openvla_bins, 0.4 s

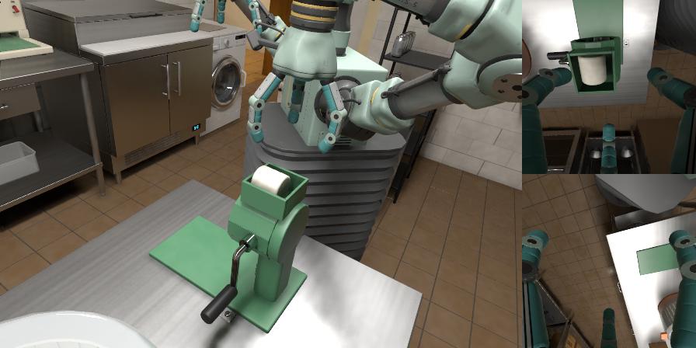R -84 -349 797, -11 83 54, 21 55 -81, 142, tips 0 -82 147, 71 41 147, -71 41 147. L 49 -68 528, -12 84 53, 11 -52 84, 97, tips 0 57 147, 49 -28 147, -49 -28 147. Camera 561, 11 -84 -54

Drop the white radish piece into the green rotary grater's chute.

128 128 128 128 128 128 255 128 128 128 128 128 128 128 128 128 147 105 142 128 128 128 180 128 128 128 128 128 128 128 128 128
